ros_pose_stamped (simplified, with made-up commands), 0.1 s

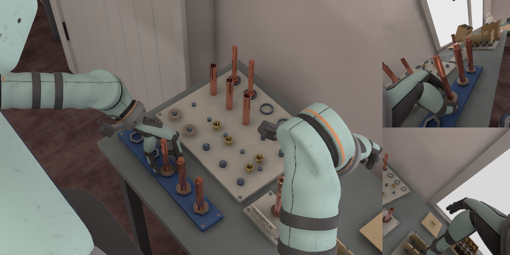R 448 -130 269, 0 0 -100, 100 0 0, 81, tips 13 -10 103, 18 89 104, 3 90 105. L 349 202 15, -21 -45 -87, -86 50 -5, 15, tips 14 -19 105, 13 -56 106, 5 -37 57. Base. Camera 2 -404 998, 35 52 -78, 80 -61 -4
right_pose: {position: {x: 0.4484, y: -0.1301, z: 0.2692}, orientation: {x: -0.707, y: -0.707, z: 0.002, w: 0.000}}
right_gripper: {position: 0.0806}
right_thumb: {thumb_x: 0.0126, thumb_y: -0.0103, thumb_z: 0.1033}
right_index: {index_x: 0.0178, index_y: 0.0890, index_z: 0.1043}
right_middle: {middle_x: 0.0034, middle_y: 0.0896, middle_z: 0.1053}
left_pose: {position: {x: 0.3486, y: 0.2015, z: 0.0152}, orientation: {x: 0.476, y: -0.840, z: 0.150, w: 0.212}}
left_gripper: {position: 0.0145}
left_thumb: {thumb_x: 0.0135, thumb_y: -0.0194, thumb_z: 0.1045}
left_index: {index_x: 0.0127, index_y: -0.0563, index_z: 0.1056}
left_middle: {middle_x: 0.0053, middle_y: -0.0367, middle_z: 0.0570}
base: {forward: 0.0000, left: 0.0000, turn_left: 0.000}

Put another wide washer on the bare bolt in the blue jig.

right_pose: {position: {x: 0.4486, y: -0.1299, z: 0.2690}, orientation: {x: -0.707, y: -0.707, z: 0.001, w: 0.000}}
left_pose: {position: {x: 0.3483, y: 0.2017, z: 0.0143}, orientation: {x: 0.476, y: -0.840, z: 0.149, w: 0.212}}
left_gripper: {position: 0.0000}
left_thumb: {thumb_x: 0.0136, thumb_y: -0.0252, thumb_z: 0.1035}
left_index: {index_x: 0.0128, index_y: -0.0512, index_z: 0.1045}
left_middle: {middle_x: 0.0052, middle_y: -0.0367, middle_z: 0.0578}
base: {forward: -0.0001, left: 0.0000, turn_left: 0.000}
